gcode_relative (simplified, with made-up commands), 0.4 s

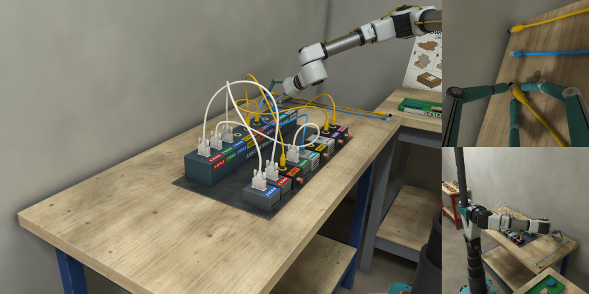R 790 -334 15, 77 -28 -57, -54 20 -82, 24, tips 0 -19 200, 17 7 199, -16 7 199. Base. Camera 22 1106 532, 53 -74 -41, -82 -58 0

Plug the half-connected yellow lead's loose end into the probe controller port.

G91 G1 X0.0 Y0.0 Z0.0 A0.0 B0.0 C0.0 S1.3
M100 (index) -13.0 -3.7 0.4
M100 (middle) 14.8 -6.8 -1.8
